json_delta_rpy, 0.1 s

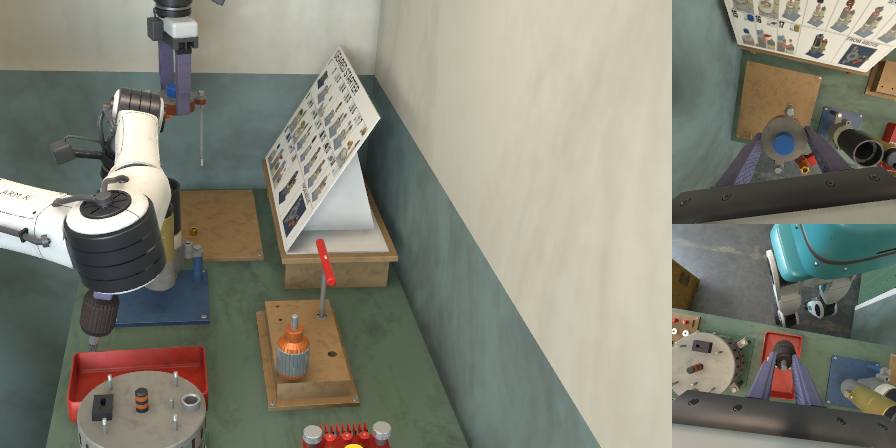R 268 -229 191, -20 9 -98, 40 92 0, 27. L 570 186 278, 0 0 -100, -9 -100 0, 75. Base. Camera -68 -1226 846, 52 71 -47, 82 -56 7

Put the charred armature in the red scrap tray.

{"right": {"position": {"x": 0.8, "y": -0.1, "z": -9.4}, "rotation": {"roll": 0.5, "pitch": 0.7, "yaw": 0.0}, "grip": 0.01}, "left": {"grip": 0.51}}
